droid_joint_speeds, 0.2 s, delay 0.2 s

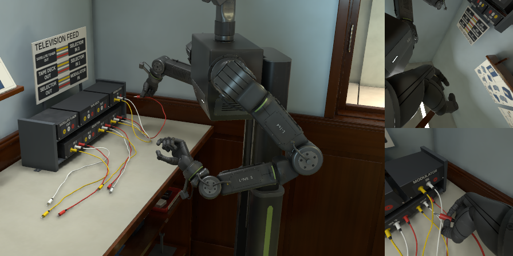R joints -37 38 60 94 46 -69 71, 240 -685 174, 51 21 -83, -13 -94 -31, 1, tips 14 28 90, 15 46 92, 5 37 55, -8 35 48, -18 34 44. L joints -49 10 1 126 -24 59 -43, 285 154 291, 91 3 41, 17 89 -43, 11, tips 14 -23 91, 14 -56 92, 6 -37 63, -8 -34 56, -18 -33 50. Torso joints 842. Base. Camera 481 1547 892, -20 -91 -36, -98 20 3

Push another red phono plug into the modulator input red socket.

[0.65, 0.50, -0.51, -1.03, -0.15, 0.12, 0.39, 1.00, 0.000, 0.000, 0.000, 0.000, 0.000, 0.000, 0.000, 0.000, 0.000, 0.000, 0.000, 0.000, 0.000, 0.000, 0.000, 0.00, 0.00, 0.00, 0.00, 0.00, 0.00, 0.00, 0.87, 0.000, 0.000, 0.000, 0.000, 0.000, 0.000, 0.000, 0.000, 0.000, 0.000, 0.000, 0.000, 0.000, 0.000, 0.000, 0.000, 0.000, 0.000, 0.00]
